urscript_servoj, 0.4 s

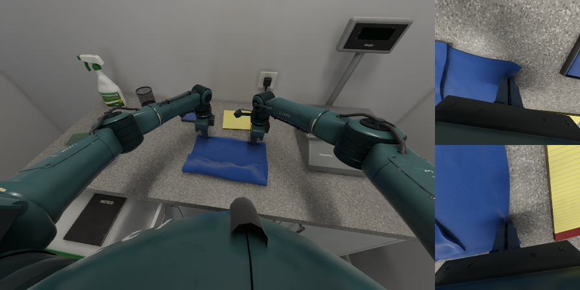R joints 76 7 -94 44 -96 76 -50, 595 -80 165, 2 0 -100, 100 -2 2, 4. L joints 70 12 -75 44 68 -82 -60, 605 138 165, 1 -1 -100, 100 -1 1, 4. Torso joints 503. Base. Head 8 48. Camera 106 11 670, 66 9 -74, 14 -99 0
servoj([1.3330, 0.1215, -1.6371, 0.7759, -1.6806, 1.3182, -0.8759]) # right
rq_move(246) # right
servoj([1.2135, 0.2128, -1.3035, 0.7764, 1.1929, -1.4386, -1.0461]) # left
rq_move(247) # left
set_torso([0.503])
set_base([0.000, 0.000, 0.0000])
set_head([0.1395, 0.8378])

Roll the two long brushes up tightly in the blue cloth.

servoj([1.3687, 0.2138, -1.6494, 0.9880, -1.7115, 1.3202, -0.7505]) # right
servoj([1.2077, 0.3019, -1.3022, 0.9742, 1.1704, -1.4634, -0.9362]) # left
set_head([0.1413, 0.8376])
